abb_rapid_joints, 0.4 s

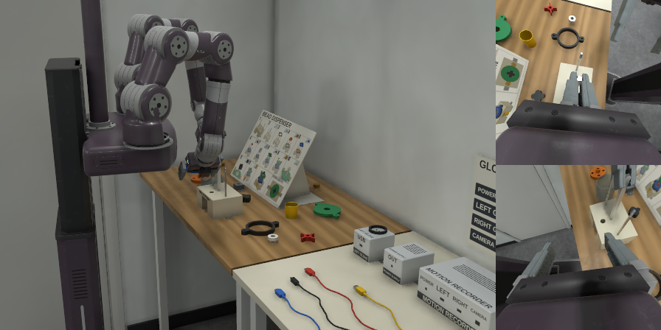R joints -30 28 57 106 122 55 -12, 232 91 185, -8 76 -64, 100 10 -1, 94. L joints 38 21 63 85 54 49 12, 329 223 189, 13 -68 -72, -98 -18 0, 9. Torso joints 859. Base. Camera -63 -1762 803, 23 92 -30, 97 -24 0
T_ROB_R: MoveAbsJ [-30.0,27.9,57.4,105.9,121.9,55.4,-12.1], vmax, fine, tool0;
T_ROB_R: g_MoveTo 94.0;
T_ROB_L: MoveAbsJ [37.9,21.2,63.5,84.7,54.4,49.5,12.2], vmax, fine, tool0;
T_ROB_L: g_MoveTo 8.8;
Set_torso [859.0];
Set_base [0.0,0.0,0.0];

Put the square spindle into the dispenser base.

T_ROB_L: MoveAbsJ [37.8,23.3,64.1,83.0,55.2,48.9,11.1], vmax, fine, tool0;
T_ROB_L: g_MoveTo 0.2;
